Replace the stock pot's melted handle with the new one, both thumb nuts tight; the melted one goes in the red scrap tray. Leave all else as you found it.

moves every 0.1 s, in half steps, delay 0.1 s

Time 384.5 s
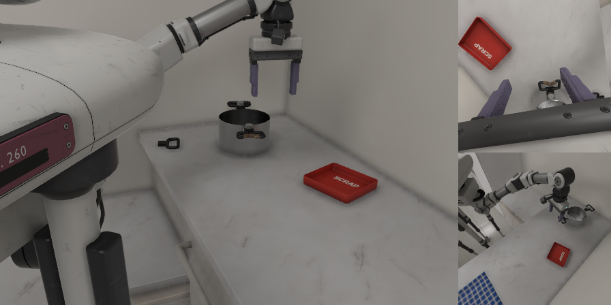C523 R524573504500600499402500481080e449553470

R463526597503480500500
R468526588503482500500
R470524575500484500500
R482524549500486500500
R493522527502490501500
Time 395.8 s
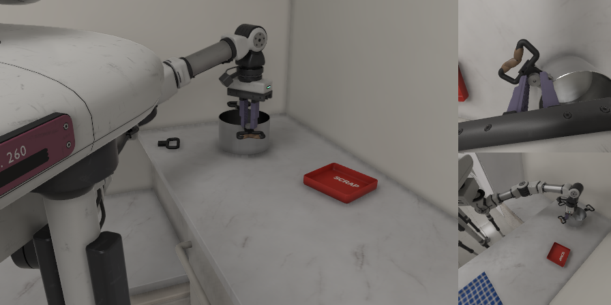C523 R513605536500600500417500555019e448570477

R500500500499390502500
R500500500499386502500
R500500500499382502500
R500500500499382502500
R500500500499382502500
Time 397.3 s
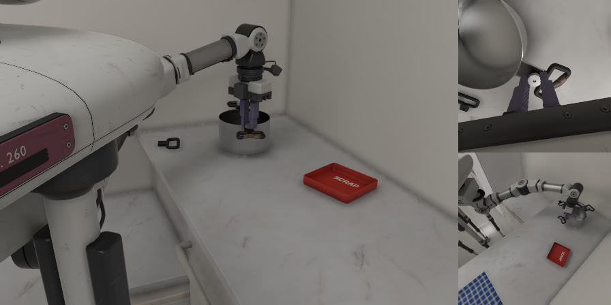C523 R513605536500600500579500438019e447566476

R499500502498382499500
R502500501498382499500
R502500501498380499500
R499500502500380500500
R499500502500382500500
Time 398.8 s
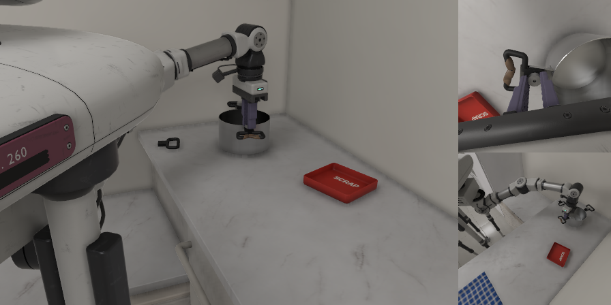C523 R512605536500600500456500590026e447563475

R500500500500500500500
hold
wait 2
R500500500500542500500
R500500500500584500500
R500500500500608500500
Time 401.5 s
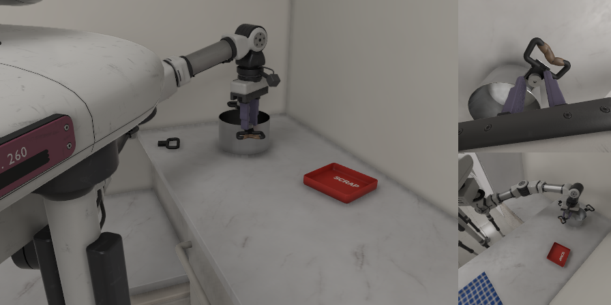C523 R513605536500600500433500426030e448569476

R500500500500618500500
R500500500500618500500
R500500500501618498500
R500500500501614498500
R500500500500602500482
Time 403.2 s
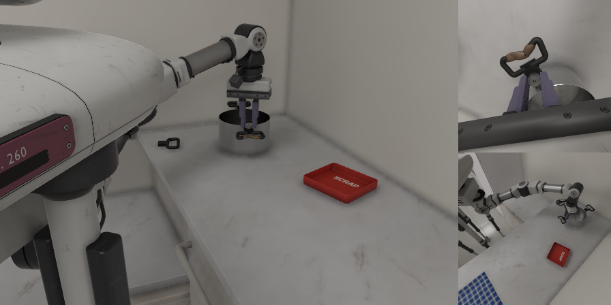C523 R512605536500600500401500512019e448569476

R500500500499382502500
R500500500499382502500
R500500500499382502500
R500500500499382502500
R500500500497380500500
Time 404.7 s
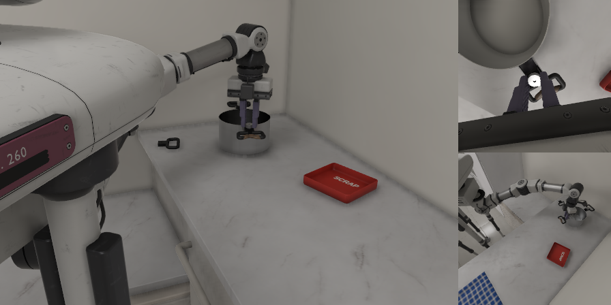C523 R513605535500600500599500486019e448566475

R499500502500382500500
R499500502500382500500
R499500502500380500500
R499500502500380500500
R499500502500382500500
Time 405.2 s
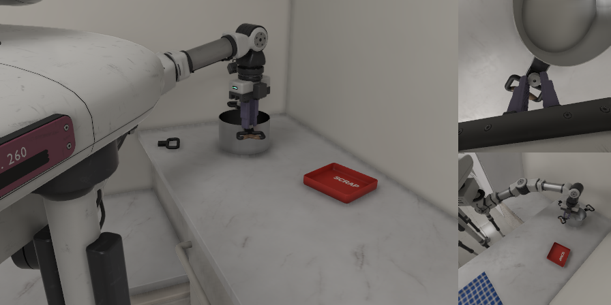C523 R513605535500600500562500578019e448564475

R499500502500382500500
R499500502500386500500
R499500502500398500511
R499500502500434500500
R499500502500472500500
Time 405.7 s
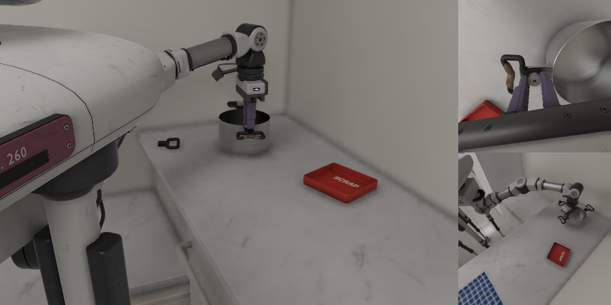C523 R513605536500600500468500595019e448562474

hold
hold
R500500500500500500500
hold
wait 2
R500500500500542500500
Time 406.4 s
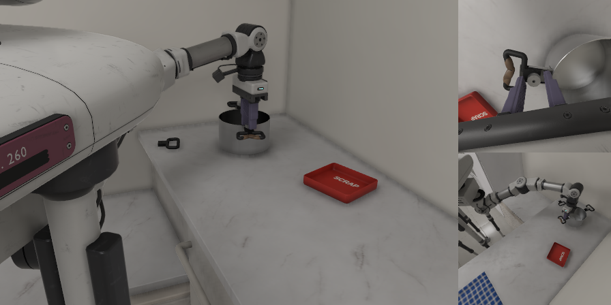C523 R512605536500600500456500590030e448562474

R500500500500584500500
R500500500500608500500
R500500500500614500500
R500500500500618500500
R500500500501618498500
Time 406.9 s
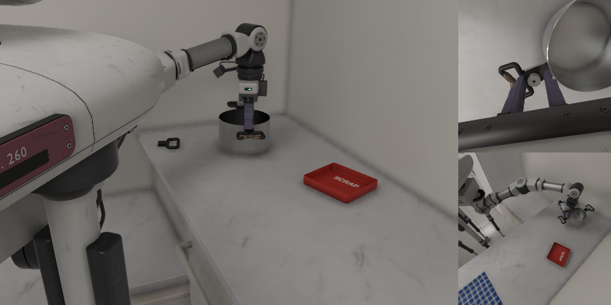C523 R512605536500600500522500598030e448563475

R500500500501618498500
R500500500500618500500
R501500498500620500500
R500500500500620500500
R500500500500618500500
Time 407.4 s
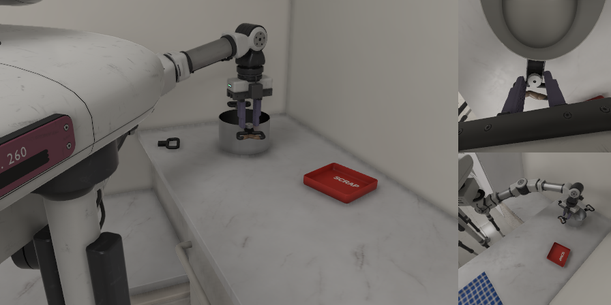C523 R513605536500600500595500530030e448565475

R500502500501618498500
R500502500501618498500
R499500502501618498500
R503498500500618500500
R500500500500618500500
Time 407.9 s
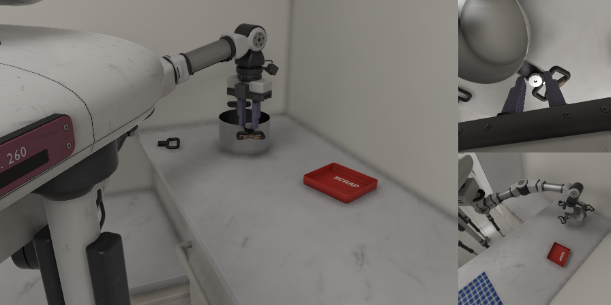C523 R512605536500600500581500441030e447567476

R500500500500618500500
R498500499501620498500
R501500498501620498500
R499502502500618500500
R500502500500618500500
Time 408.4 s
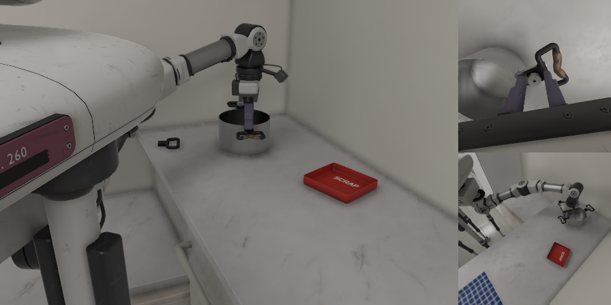C523 R513605536501600500479500402030e447568476

R500500500500618500500
R500498500501618498500
R500500500501618498500
R500500500501618498500
R500500500502618501500
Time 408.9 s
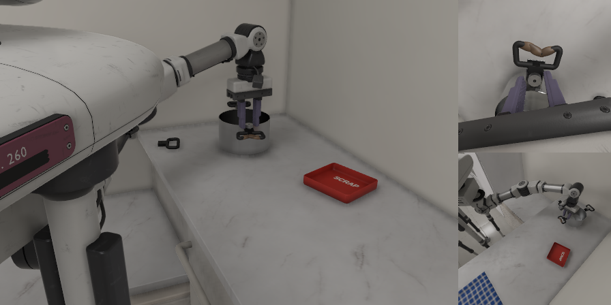C523 R513605536501600500405500469030e448569476

R500500500502614501500
R500500500500602500482
R500500500500566500500
R500500500500528500500
R500500500500506500500
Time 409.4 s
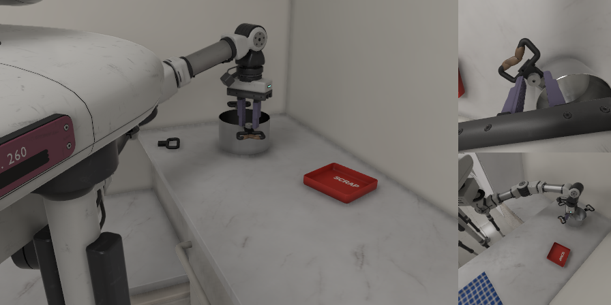C523 R513605536500600500416500554030e448569476

hold
hold
hold
hold
R500500500500460500490
R500500500500416500500
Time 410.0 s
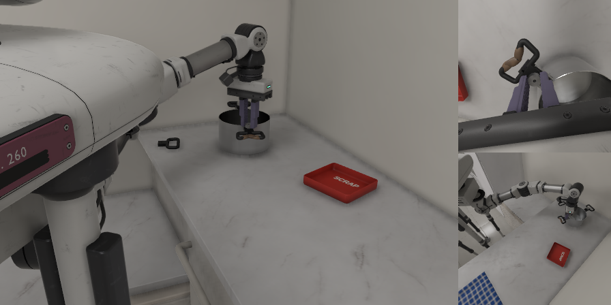C523 R513605536500600500416500555019e448569476

R500500500500390500500
R500500500500386500500
R500500500499384502500
R500500500499382502500
R500500500500380500500
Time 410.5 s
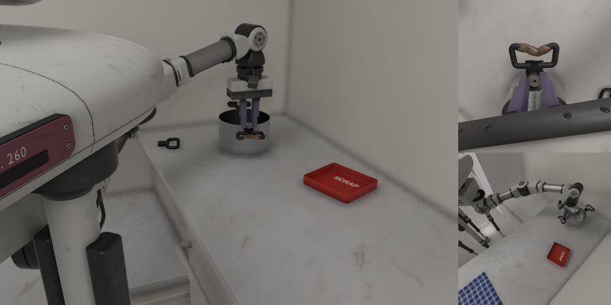C523 R513605536500600500407500462019e448569476

R500500500497380500500
R500500500497382500500
R500500500499382502500
R500500500499382502500
R499500502497382500500
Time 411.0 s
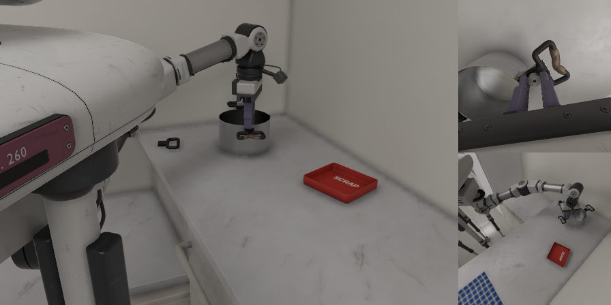C523 R513605536500600501487501401019e448567476

R499500502497382500500
R499502502497380500500
R500502500500380500500
R500502500500382500500
R499500502498382499500
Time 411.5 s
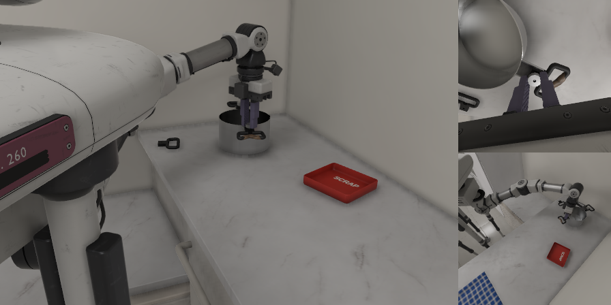C523 R513605535500600501579501438019e448566476

R499500502498382499500
R499500502498380499500
R499502502498380499500e499502502
R499500502498382499500
R499500502500382500500
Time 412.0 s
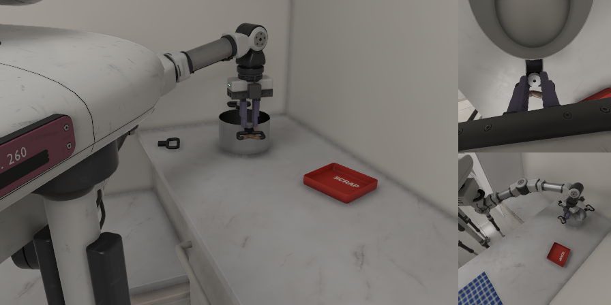C523 R513605535500600500593500537019e448565475

R499500502500380500500
R499500502500380500500
R499500502500382500500
R499500502500382500500
R499500502500386500500
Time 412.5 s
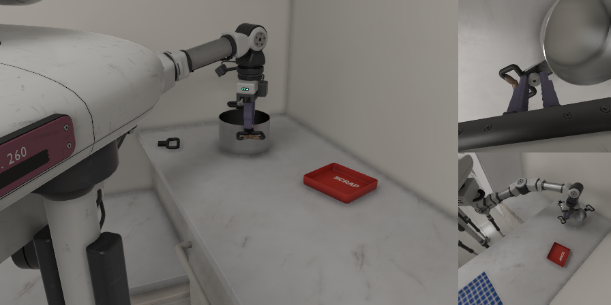C523 R513605535500600500515500599019e447564475

R499498502500398500500
R499496502500434500500
R500494500498472499500
hold
hold
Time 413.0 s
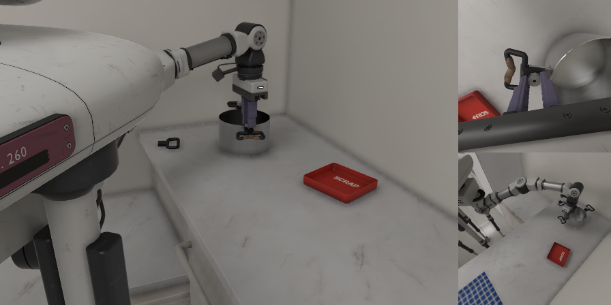C523 R512604536501600500456500590019e448563474

hold
R500488500502506501500
R503478500502514501500
R516472492500526500500
R533478479500536500500
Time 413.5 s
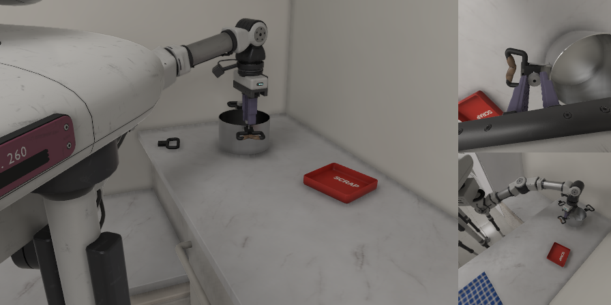C523 R513601535500600500462500593019e449562474

R556496464500544500500
R574514453500548500500
R584534450500550500500
R580546452500550500500
R565560459500550500500
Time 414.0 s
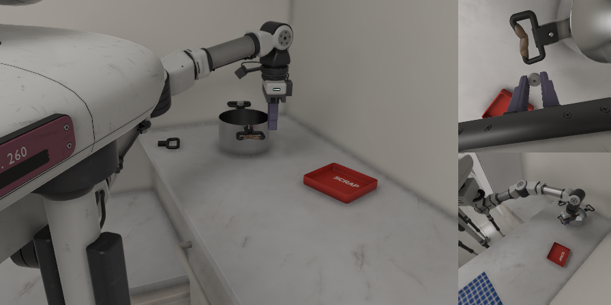C523 R529604525500600500502500600019e457562472

R554572467500552500500
R535580479500552500500
R523580485500550497500
R509566494501546498500
R503546500500540500500
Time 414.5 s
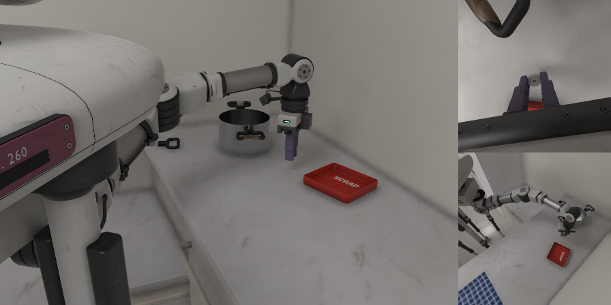C523 R540623519500600500545500589019e461571474

R500528500500532500500
R500518500500524500500
R500508500500514500500
hold
R500500500
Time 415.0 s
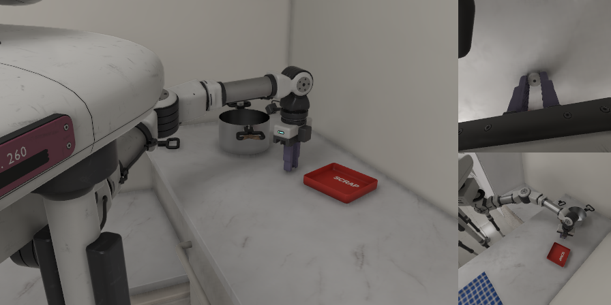C523 R540628519500600500564500577019e461575475

hold
hold
R500504500
R500506500
R500500500
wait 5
R500500500500500500513
hold
hold
hold
hold
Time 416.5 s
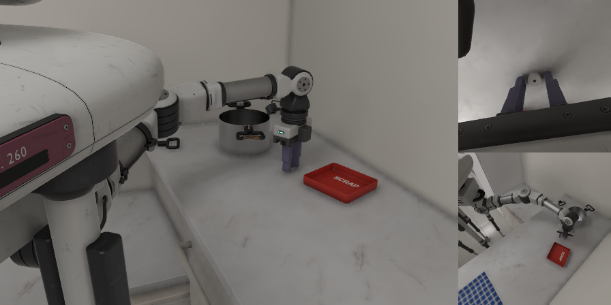C523 R540628519500600500564500577032e461575475

hold
R500498500
R500484500500506500500
R500466500500512500497
R496442502500522500500
R488422506500530500500
R474412515501536498500
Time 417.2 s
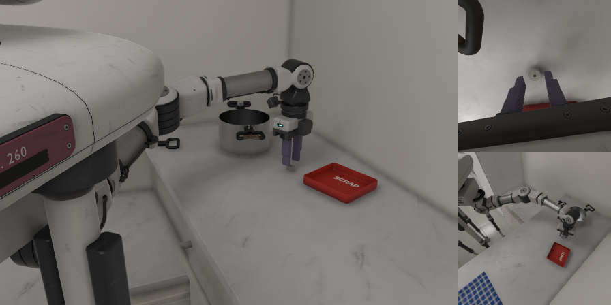C523 R540622519500600500570500571032e461572474

R461412523500538500500
R445420534500540500500
R434428539500542500500
R424440546500542500500
R421450546500540500500
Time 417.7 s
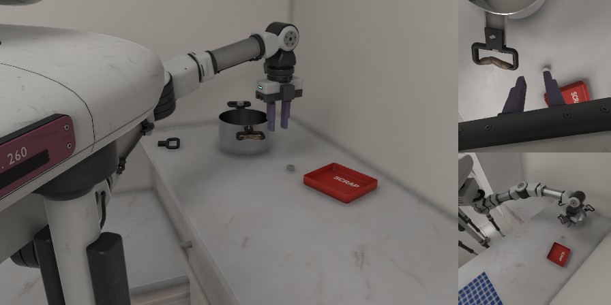C523 R529601525500600500590500544029e458563472

R429470542500538500500
R442488535500534500500
R466508522500528500500
R483522510502520501500
R496520502502512501500
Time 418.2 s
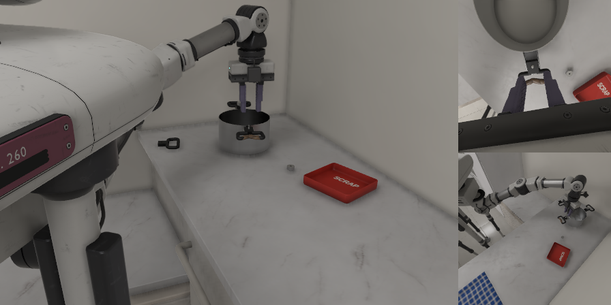C523 R513594535501600500599500514029e452561473

hold
hold
R500500500
R500502500
R500514500
R502530501
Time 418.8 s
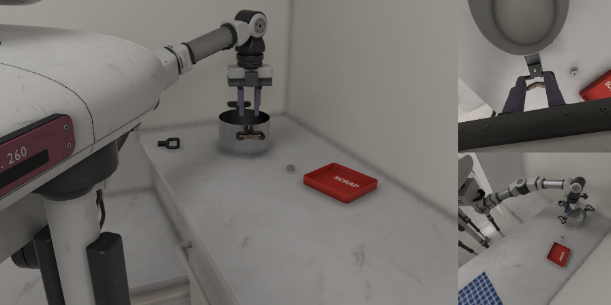C523 R512597535500600500600500508029e450562474

R500542503
R502544501
R500534500
R500522500
R500510500
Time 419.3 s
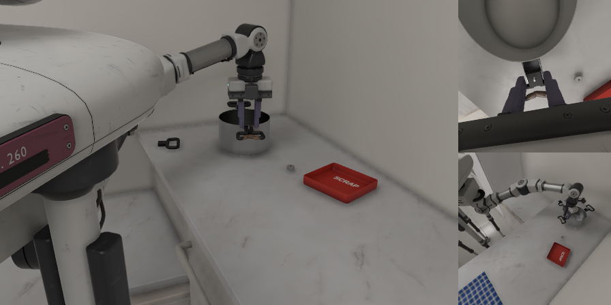C523 R513606536500600500600500509029e447566476

hold
hold
R500500500500500500485
hold
R500502500
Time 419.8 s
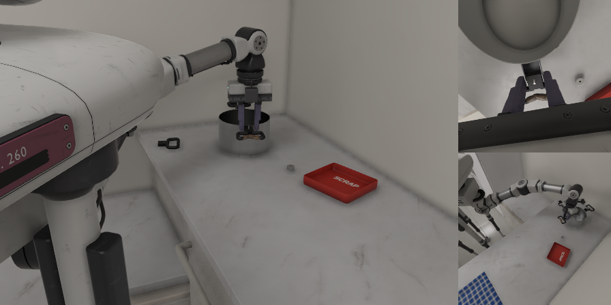C523 R513607536500600500600500509027e447567476

hold
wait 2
R500490500
R498480499
R500470500
R501470498498498499500
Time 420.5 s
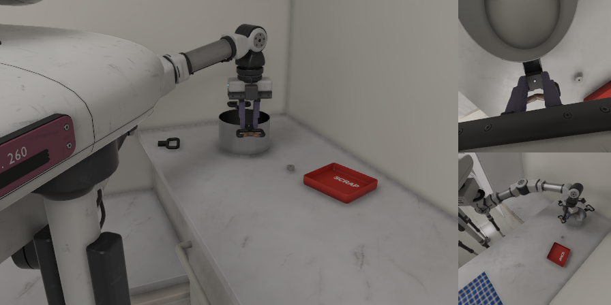C523 R512605535500600500600500509023e447566476

R512472491498488499500
R524476481498476499500
R544484463498466499500
R562496449498462499500
R575508438497462498500
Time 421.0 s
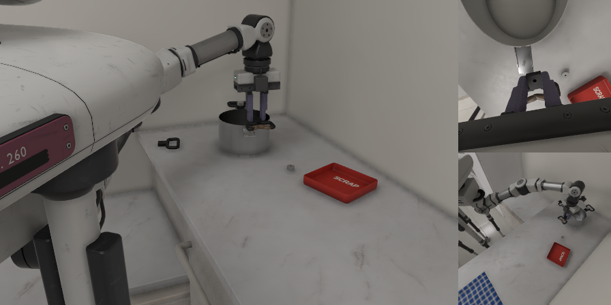C523 R519599530501600499596499527023e451563474

R580516435497462498500
R582520432497462498500
R582524432497462498500
R581528433497462498500
R580534435497462498500
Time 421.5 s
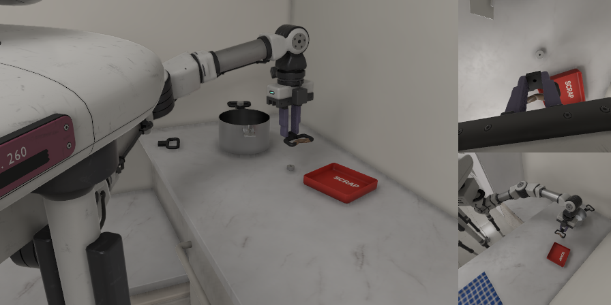C523 R539604513504600498582498557023e458563472

R579540436497462498500
R574546440497462498500
R557554453496464499500
R539556467496468499500
R522546484497474498500
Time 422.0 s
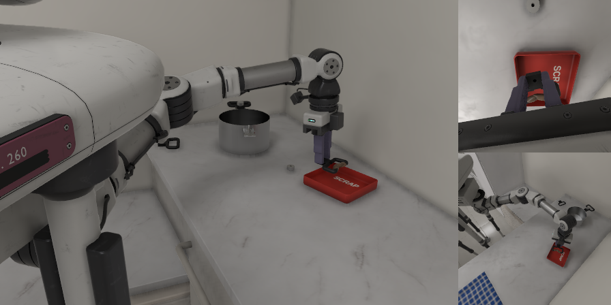C523 R557615499506600496559500580023e468567470

R510534493498482499500
R501518498
R500506500
hold
hold
R500512500
